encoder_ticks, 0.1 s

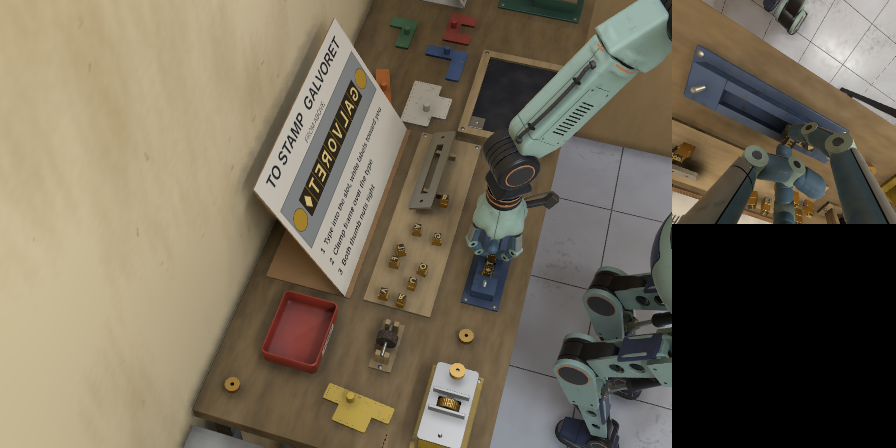R joints -37 17 119 -10 37 -56, 304 249 56, -1 -1 -100, -19 98 0, 22, tips 0 28 103, 13 7 147, -13 7 147. Torso joints 220. Base. Camera 90 1174 1422, 29 -50 -81, -88 -48 -2
1622,2242,3407,1936,2466,1410,22,0,28,103,13,7,147,-13,7,147,220,0,0,2048

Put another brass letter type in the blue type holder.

1623,2249,3408,1934,2457,1412,7,0,28,102,4,6,143,-5,6,143,220,0,0,2048
